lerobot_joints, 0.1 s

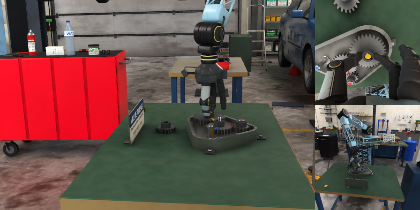R joints 72 60 36 116 104 -33 -22, 471 -375 75, -1 -1 -100, -74 -68 1, 28, tips 0 -25 175, 30 95 177, 0 26 178, -30 95 177. Torso joints 740. Camera 1228 838 446, -40 -88 -24, -91 42 -3
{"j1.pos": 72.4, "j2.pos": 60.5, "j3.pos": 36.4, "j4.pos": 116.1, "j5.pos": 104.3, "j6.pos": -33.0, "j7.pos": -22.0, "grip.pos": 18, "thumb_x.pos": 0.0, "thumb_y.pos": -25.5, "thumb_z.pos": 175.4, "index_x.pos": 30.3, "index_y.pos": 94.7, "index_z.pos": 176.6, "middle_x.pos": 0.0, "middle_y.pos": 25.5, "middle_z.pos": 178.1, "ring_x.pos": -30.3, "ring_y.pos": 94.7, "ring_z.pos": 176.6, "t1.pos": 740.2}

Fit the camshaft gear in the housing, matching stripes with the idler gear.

{"j1.pos": 72.3, "j2.pos": 60.5, "j3.pos": 36.2, "j4.pos": 116.2, "j5.pos": 103.9, "j6.pos": -32.7, "j7.pos": -21.5, "grip.pos": 8, "thumb_x.pos": 0.0, "thumb_y.pos": 2.0, "thumb_z.pos": 162.8, "index_x.pos": 30.3, "index_y.pos": 94.7, "index_z.pos": 176.6, "middle_x.pos": 0.0, "middle_y.pos": -19.5, "middle_z.pos": 154.8, "ring_x.pos": -30.3, "ring_y.pos": 94.6, "ring_z.pos": 176.6, "t1.pos": 740.6}
